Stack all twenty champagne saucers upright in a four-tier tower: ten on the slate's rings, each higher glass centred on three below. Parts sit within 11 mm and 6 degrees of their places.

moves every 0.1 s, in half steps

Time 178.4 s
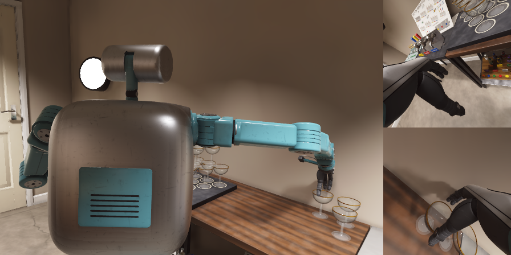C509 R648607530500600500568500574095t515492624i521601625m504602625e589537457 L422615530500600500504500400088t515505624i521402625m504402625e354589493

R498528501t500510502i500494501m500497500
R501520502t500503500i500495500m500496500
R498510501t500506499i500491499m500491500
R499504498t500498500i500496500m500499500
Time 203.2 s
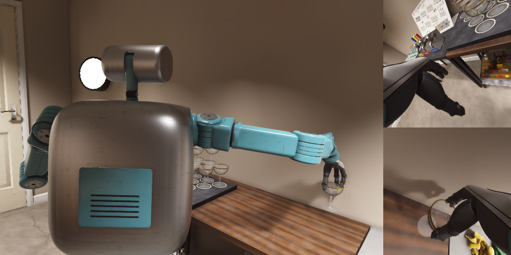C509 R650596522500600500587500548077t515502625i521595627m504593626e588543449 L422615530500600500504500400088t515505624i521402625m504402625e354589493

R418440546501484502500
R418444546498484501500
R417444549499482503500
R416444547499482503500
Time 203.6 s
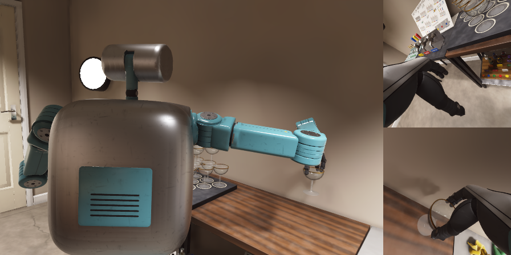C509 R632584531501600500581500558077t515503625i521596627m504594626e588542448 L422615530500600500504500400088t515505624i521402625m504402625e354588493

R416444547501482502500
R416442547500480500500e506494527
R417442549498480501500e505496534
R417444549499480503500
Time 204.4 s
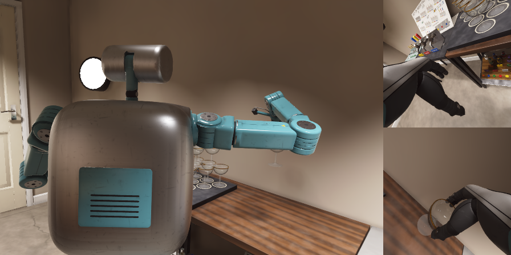C509 R597560551500600500561500579077t515503625i521596627m504594626e590536463 L422615530500600500504500400088t515505624i521402625m504402625e354589493

R418444546500478500500
R418444546500478500500
R418444546501480502500
R418442546501480502500
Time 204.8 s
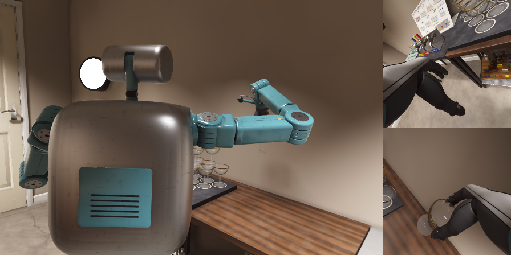C509 R579548561500600500547500588077t515503625i521596627m504594626e588530476 L422615530500600500504500400088t515505624i521402625m504402625e354589493

R418442546500480500500
R418444546500480500500e475458567
R416446547500480500500e472458564
R416446547500480500500e466458565
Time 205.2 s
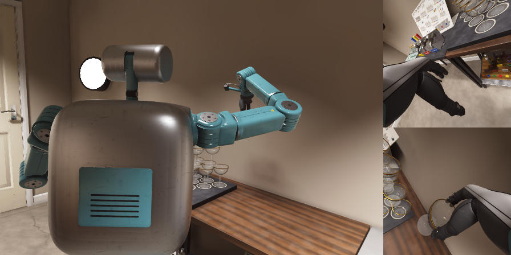C509 R561536570500600500534500594077t515503625i521596627m504594626e583522490 L422615530500600500504500400088t515505624i521402625m504402625e354589493

R415450548500480500500e460458564
R413454549500482500500
R411460550501484502500
R411464550501484502500
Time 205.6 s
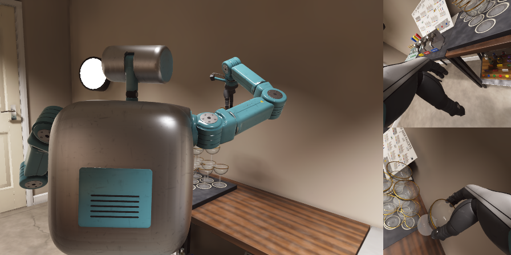C509 R543526581500600500521500598077t515503625i521596627m504594626e573513504 L422615530500600500504500400088t515505624i521402625m504402625e354589493

R409472551500484500500
R408478552502486499500
R406488553502486499500e434476551
R409498551503488501500e436480545
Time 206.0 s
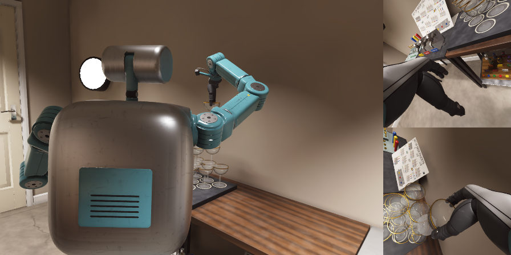C509 R523521592500600499510501600077t515503625i521596627m504594626e560507516 L422615530500600500504500400088t515505624i521402625m504402625e354589493

R422504544501492502500i498489502m501494500
R435510536500494500500
R455510525502496499500
R472508516
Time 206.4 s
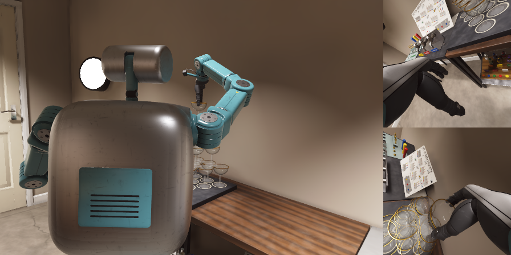C509 R509523600500600499505501600077t515503625i520596627m504594626e548506523 L422615530500600500504500400088t515505624i521402625m504402625e354589493

R488504507
hold
R500498500
hold
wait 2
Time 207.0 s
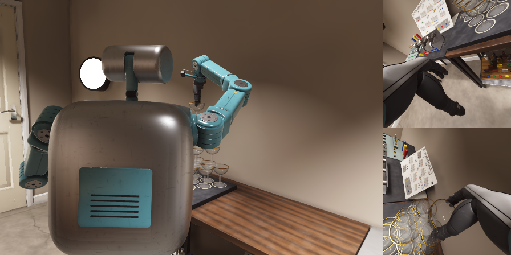C509 R507524601500600500505500600077t515503625i520596627m504594626e547506524 L422615530500600500504500400088t515505624i521402625m504402625e354589493

R492506502503500501500
R487510505
R487512505503500501500
R491510505503500501500t501518500i499492501m500495499
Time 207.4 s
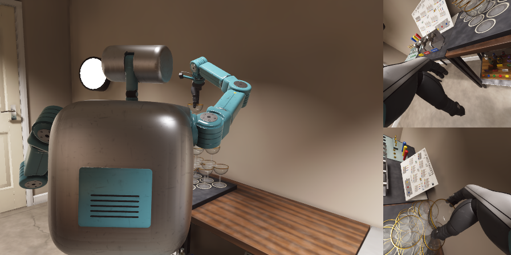C509 R504526602500600502505498600077t515503625i520596627m504594626e547507525 L422615530500600500504500400088t515505624i521402625m504402625e354589493

R497508502t500506501i500497501m500498500
R500506500t500499500i500501500m500501500
Rt500499500m500502500
Rt500499500m500502500
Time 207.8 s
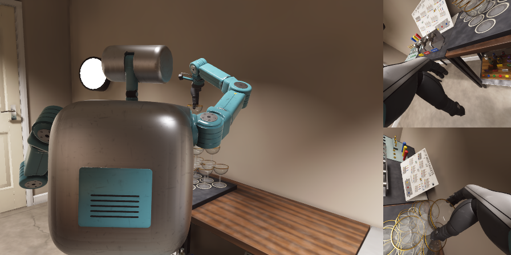C509 R504527602500600502505498600082t515500625i521598627m504596626e547508525 L422615530500600500504500400088t515505624i521402625m504402625e354589493

R500498500t500499500m500503500
Rt500497500m500503500
hold
hold
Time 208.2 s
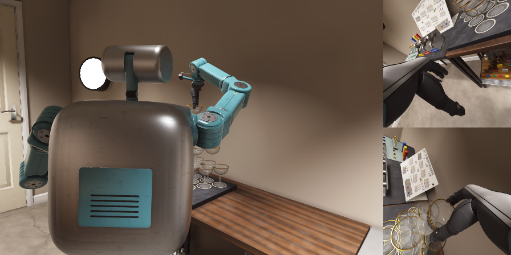C509 R504527602500600502505498600086t515497625i520598627m504598626e547508525 L422615530500600500504500400088t515505624i521402625m504402625e354589493

R504488495
R510474490t500501500
R527464475
R542460460498500501500
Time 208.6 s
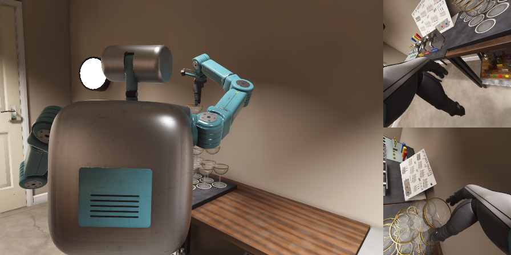C509 R508521598499600502505498600085t515498625i520598627m504599626e549506523 L422615530500600500504500400088t515505624i521402625m504402625e354589493

R554460445497500499500t500496500i500504499m500504500
R557464434497500499500t500494499i500506498e552488457
R549476420497500499500t500495499m500504500e558496452
R540486411497500499500t500497499i501503499e557502450
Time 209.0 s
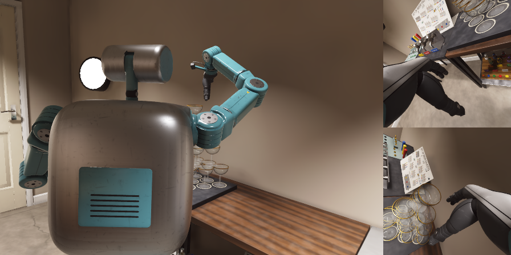C509 R519515583500600501505499600094t515492624i520600626m504603626e560504515 L422615530500600500504500400088t515505624i521402625m504402625e354589493

R529498417i501502499e550508454
R518508430
R510518453t500499500i500503499
R504520475
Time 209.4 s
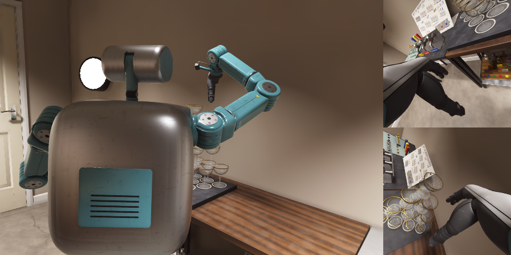C509 R523517570500600501505499600096t515491624i521599626m504603626e569507506 L422615530500600500504500400088t515505624i521402625m504402625e354589493

R501514490
hold
hold
hold
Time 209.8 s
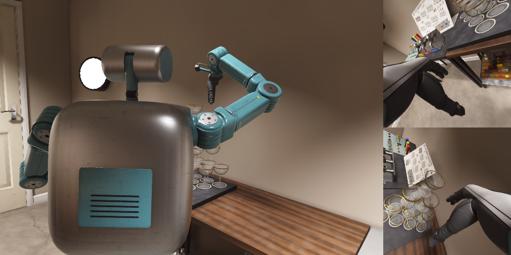C509 R523518569500600500505500600096t515491624i521601626m504603626e570508505 L422615530500600500504500400088t515505624i521402625m504402625e354589493

hold
hold
hold
hold
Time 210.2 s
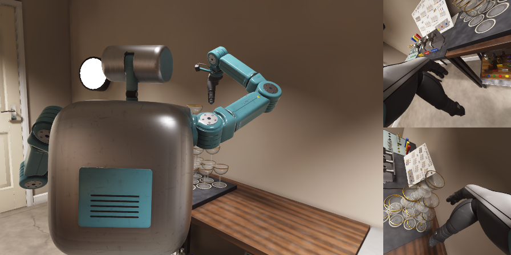C509 R523518569500600500505500600096t515491624i521601626m504603626e570508505 L422615530500600500504500400088t515505624i521402625m504402625e354589493

done
